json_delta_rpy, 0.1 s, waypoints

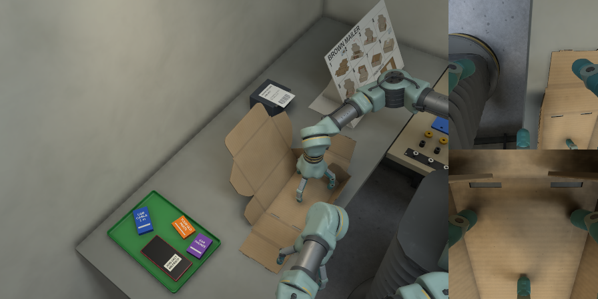R 514 -44 17, 0 1 -100, -87 50 1, 112, tips 0 -64 147, 56 33 146, -55 32 146. L 373 243 109, 12 5 -99, 86 50 13, 118, tips 0 67 147, 57 -33 147, -58 -33 147. Base. Camera 189 717 1208, 42 -47 -77, -80 -59 -8

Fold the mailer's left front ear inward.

{"right": {"position": {"x": -1.2, "y": -1.0, "z": -15.1}, "rotation": {"roll": -0.3, "pitch": 0.0, "yaw": 0.0}, "thumb": {"thumb_x": 0.0, "thumb_y": -0.2, "thumb_z": 0.1}, "index": {"index_x": -0.8, "index_y": -0.4, "index_z": 0.5}, "middle": {"middle_x": -1.2, "middle_y": -0.6, "middle_z": 0.3}}, "left": {"position": {"x": 0.4, "y": 0.7, "z": -0.5}, "rotation": {"roll": -0.1, "pitch": 0.1, "yaw": 0.0}, "thumb": {"thumb_x": 0.0, "thumb_y": -0.4, "thumb_z": 0.0}, "index": {"index_x": -0.4, "index_y": 0.1, "index_z": -0.1}, "middle": {"middle_x": 0.5, "middle_y": 0.1, "middle_z": -0.1}}, "base": {"forward": 0.4, "left": 0.2, "turn_left": 0.0}}
